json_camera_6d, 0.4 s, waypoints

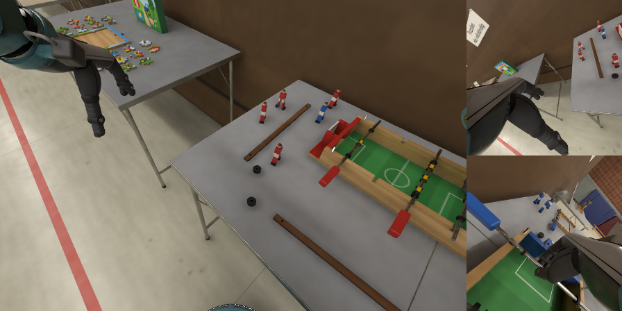R 621 93 545, -1 64 77, 70 55 -45, 1, tips 16 39 125, 21 55 126, 4 55 125. L -214 -86 378, 0 65 76, -8 76 -65, 96, tips 15 12 123, 21 -106 124, 4 -106 125. Base. Camera 557, 0 -63 -77
{"right": {"position": [0.621, 0.093, 0.545], "rotation": [0.715, -0.528, 0.458, 0.699, 0.554, -0.452], "gripper": 0.001, "thumb": [0.016, 0.039, 0.125], "index": [0.021, 0.055, 0.126], "middle": [0.004, 0.055, 0.125]}, "left": {"position": [-0.214, -0.086, 0.378], "rotation": [0.997, 0.063, -0.052, -0.082, 0.755, -0.650], "gripper": 0.096, "thumb": [0.015, 0.012, 0.123], "index": [0.021, -0.106, 0.124], "middle": [0.004, -0.106, 0.125]}, "base": [0.000, 0.000, 0.000]}

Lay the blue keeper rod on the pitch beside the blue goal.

{"right": {"position": [0.621, 0.099, 0.553], "rotation": [0.721, -0.524, 0.454, 0.693, 0.559, -0.456], "gripper": 0.000, "thumb": [0.015, 0.045, 0.123], "index": [0.021, 0.051, 0.124], "middle": [0.004, 0.052, 0.123]}, "left": {"position": [-0.214, -0.086, 0.378], "rotation": [0.997, 0.063, -0.052, -0.082, 0.755, -0.650], "gripper": 0.096, "thumb": [0.015, 0.012, 0.123], "index": [0.021, -0.106, 0.124], "middle": [0.004, -0.106, 0.125]}, "base": [0.000, 0.000, 0.000]}
